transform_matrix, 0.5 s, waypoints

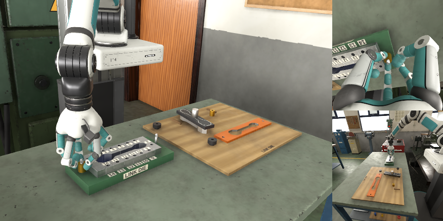R 549 -389 54, -1 1 -100, -94 -34 0, 14, tips 0 -14 146, 26 -8 108, 9 13 147, -9 13 147, -25 -9 108. Base. Camera 1150 -684 457, -68 64 -36, 67 74 6
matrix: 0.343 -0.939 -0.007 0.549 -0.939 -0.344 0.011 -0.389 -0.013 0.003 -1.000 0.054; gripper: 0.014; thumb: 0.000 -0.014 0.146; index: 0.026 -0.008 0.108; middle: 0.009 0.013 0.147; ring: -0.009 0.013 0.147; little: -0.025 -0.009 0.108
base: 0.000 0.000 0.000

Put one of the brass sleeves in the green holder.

matrix: 0.343 -0.939 -0.007 0.549 -0.939 -0.344 0.011 -0.387 -0.012 0.003 -1.000 0.048; gripper: 0.000; thumb: 0.000 -0.008 0.143; index: 0.026 -0.008 0.109; middle: 0.001 0.006 0.141; ring: -0.001 0.008 0.142
